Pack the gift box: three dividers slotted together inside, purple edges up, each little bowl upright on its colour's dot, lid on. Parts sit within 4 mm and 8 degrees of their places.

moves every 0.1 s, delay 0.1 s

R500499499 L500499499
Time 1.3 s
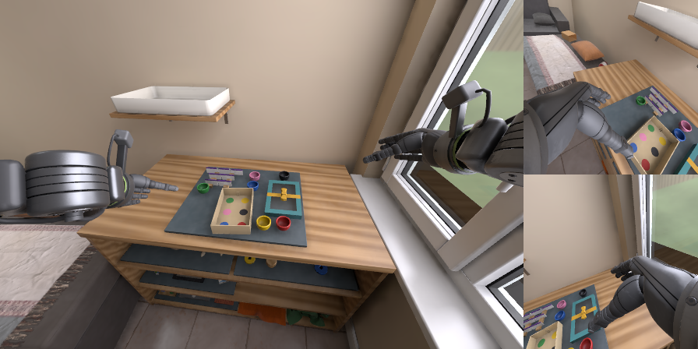C535 R561542329443559557570500571081t513490603i518589604m503590605r489590602l476588586e627535242 L441566328543566562590474465080t513510603i518411604m503411605r489410602l476412586e385520248

B504502496
B514508488
B526515476
L496503503 B538520466
B546524458
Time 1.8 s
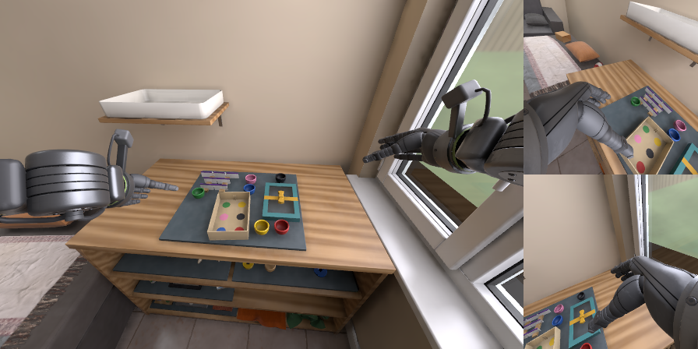C535 R557547333443558558571500570081t513490603i518589604m503590605r489590602l476588586e622540245 L437570334544566561590475463080t513510603i518411604m503411605r489410602l476412586e381524251

R498501503 B550527455
B550526455
B545524460
B537519467
B525514477
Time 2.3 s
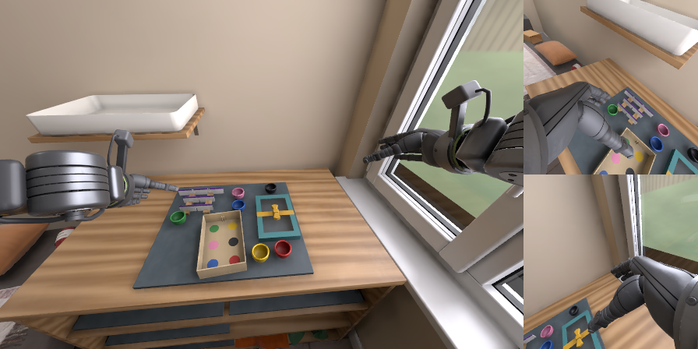C536 R559541331442559557570500571081t513490603i518589604m503590605r489590602l476588586e626533243 L438565330543566561590474465080t513510603i518411604m503411605r489410602l476412586e385518245

B512507488
hold
hold
hold
hold
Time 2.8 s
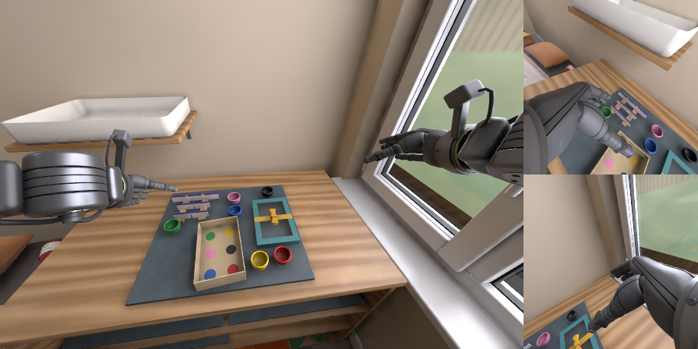C536 R560543331442558557569500572081t513490603i518589604m503590605r489590602l476588586e626536245 L439567328542566562591475466080t513510603i518411604m503411605r489410602l476412586e385521247

hold
hold
hold
hold
hold
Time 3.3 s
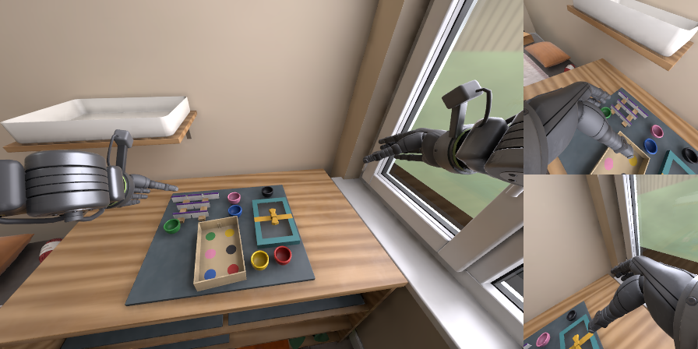C536 R559543331442559556569500572081t513490603i518589604m503590605r489590602l476588586e626536245 L439567329542566562590474466080t513510603i518411604m503411605r489410602l476412586e385521247

hold
hold
Lr500503501
Li501500500m501500500r500520500l501510505
Li502500500r501549484l504536503
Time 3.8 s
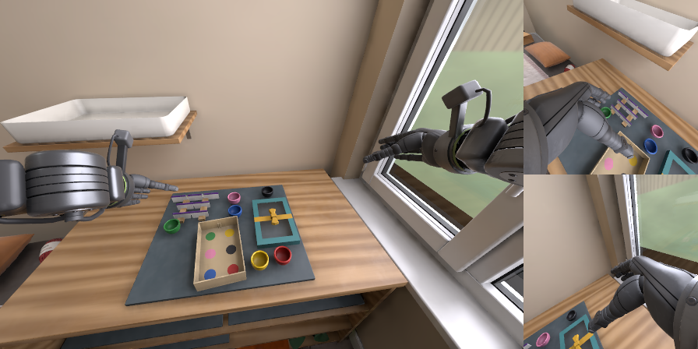C536 R559543331442559556569500572081t513490603i518589604m503590605r489590602l476588586e626536245 L439567329542566562591474466080t513510603i518411604m503411605r489412603l476412586e385521247

Lm502500500r502551463l506553484
Lr502534457l505544462
Lr501511471l502520464
Ll500502479
Ll500499492
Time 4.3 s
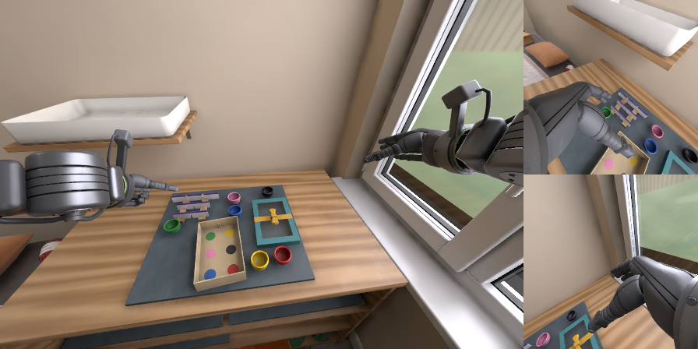C536 R559543331442559556569500572081t513490603i518589604m503590605r489590602l476588586e626536245 L439567329542566562591474466080t513510603i520411604m505411605r491467560l482468555e385521247

Lr500500496
L502503498498499496500
L507510497495497488500r500499497
L515519495490493476500e498507505
L523527493485488463500e497510507
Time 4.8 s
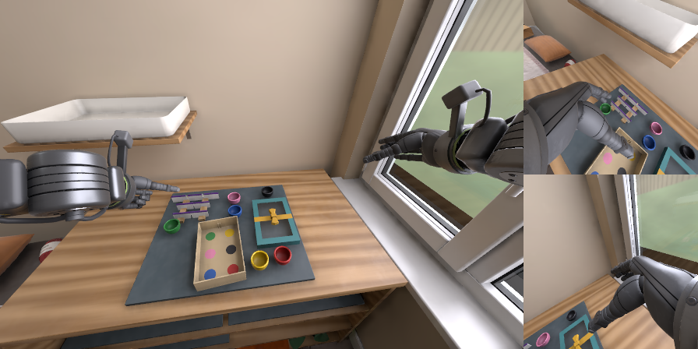C536 R559543331442559556569500572081t513490603i518589604m503590605r489590602l476588586e626536245 L441569328546565561589467469080t513511603i520411604m505411605r491466556l482467550e385521248

L532531491478481450500e496513509
L539530491472473438500e495518511
L544525492465464428500e494522512
L543516498459454421500e493526511
L538507507452444416500e493529511
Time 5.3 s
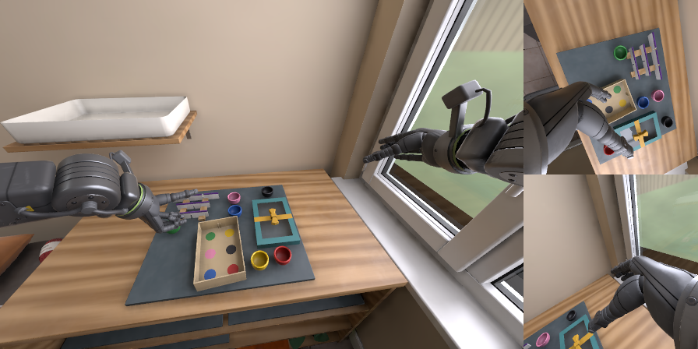C536 R559543331442559556569500572081t513490603i518589604m503590605r489590602l476588586e626536245 L456580326567539563539409515080t513511603i520411604m505411605r491466556l482467550e383527252

L527500519446437414500e492532509
L512497532441431414500e492533508
L493500543438428415500e492535506
L474508550437426418500
L458519550439427423500
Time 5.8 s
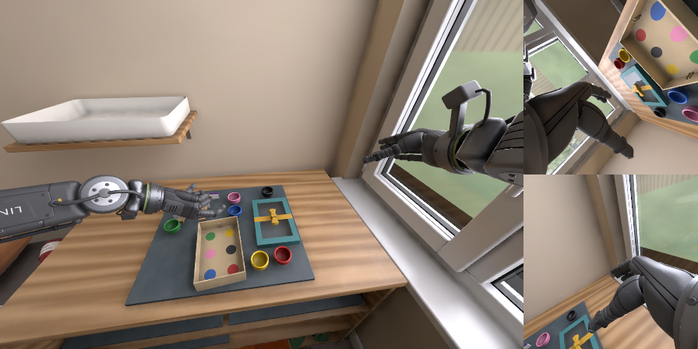C536 R559543331442559556569500572081t513490603i518589604m503590605r489590602l476588586e626536245 L462581337532535588412476541080t513511603i520411604m505411605r491466556l482467550e381538256

L447530546443430430500
L441540537449435438500
L442544526456441447500
L448543516464450457500
L458537508473460468500
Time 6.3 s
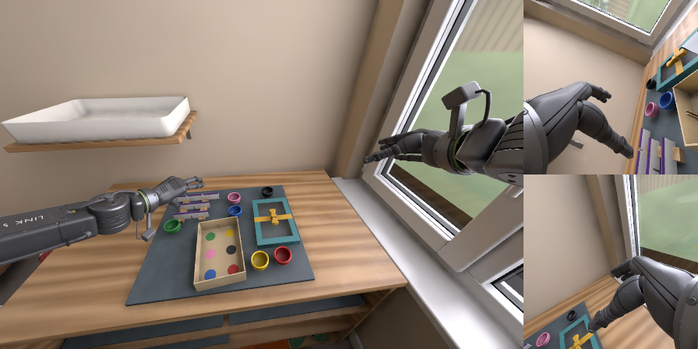C536 R559543331442559556569500572081t513490603i518589604m503590605r489590602l476588586e626536244 L441596352512578561438554443080t513511603i520411604m505411605r491466556l482467550e379550256

L470527503482472479500
L483516500489483489500
L492507499495492495500
hold
hold
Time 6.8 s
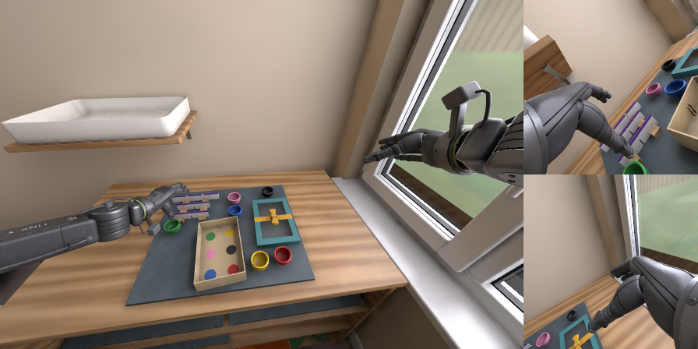C536 R559543331442559556569500572081t513490603i518589604m503590605r489590602l476588586e626536245 L431605353515587548474550417080t513511603i520411604m505411605r491466556l482467550e378554255

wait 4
L501498499
hold
hold
hold
L499502505497498500500t500499500i500503501m500501500
